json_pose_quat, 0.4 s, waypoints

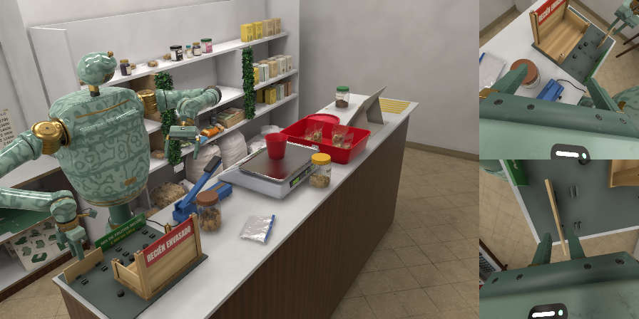R 310 -373 96, 1 -1 -100, 100 0 1, 28. L 388 90 307, 31 -62 -72, -90 -45 0, 110. Base. Camera 1422 -816 942, -56 70 -44, 79 61 -5
{"right": {"position": [0.310, -0.373, 0.096], "rotation": [0.007, 0.708, 0.707, 0.001], "gripper": 0.028}, "left": {"position": [0.388, 0.090, 0.307], "rotation": [0.199, 0.788, -0.487, 0.318], "gripper": 0.110}, "base": [0.000, 0.000, 0.000]}

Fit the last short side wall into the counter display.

{"right": {"position": [0.311, -0.374, 0.049]}}
